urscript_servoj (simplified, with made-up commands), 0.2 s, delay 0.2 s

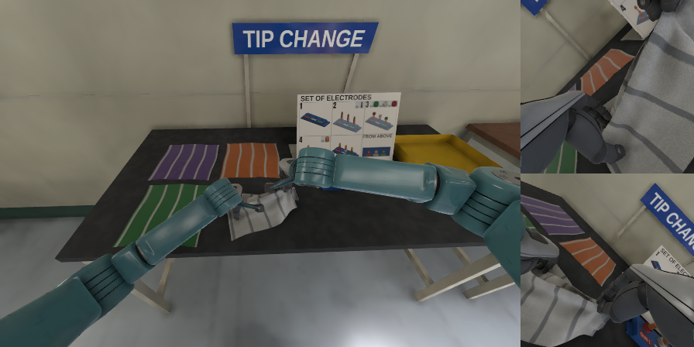R joints 83 31 -86 108 36 -78 76, 542 -76 120, 10 1 -99, 99 9 10, 0, tips 15 41 123, 22 50 126, 6 50 124. L joints 45 16 -53 97 7 -86 56, 539 77 15, 2 0 -100, -100 -7 -2, 50, tips 15 -14 124, 21 -79 126, 4 -79 125. Torso joints 297. Base. Head 0 43. Camera 155 0 538, 73 0 -68, 0 -100 0
right: servoj([1.4475, 0.5332, -1.5051, 1.8933, 0.6207, -1.3628, 1.3330])
right: rq_move(255)
right: set_thumb([0.015, 0.041, 0.123])
right: set_index([0.022, 0.050, 0.126])
right: set_middle([0.006, 0.050, 0.124])
left: servoj([0.7834, 0.2729, -0.9181, 1.6873, 0.1271, -1.4954, 0.9789])
left: rq_move(122)
left: set_thumb([0.015, -0.014, 0.124])
left: set_index([0.021, -0.079, 0.126])
left: set_middle([0.004, -0.079, 0.125])
set_torso([0.297])
set_base([0.000, 0.000, 0.0000])
set_head([-0.0015, 0.7505])

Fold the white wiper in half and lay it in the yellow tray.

right: servoj([1.4480, 0.5328, -1.5049, 1.8918, 0.6214, -1.3623, 1.3321])
right: set_thumb([0.021, 0.079, 0.101])
right: set_index([0.018, 0.022, 0.109])
right: set_middle([0.005, 0.038, 0.117])
left: servoj([0.7768, 0.2762, -0.9217, 1.6857, 0.1214, -1.4875, 0.9819])
left: rq_move(121)
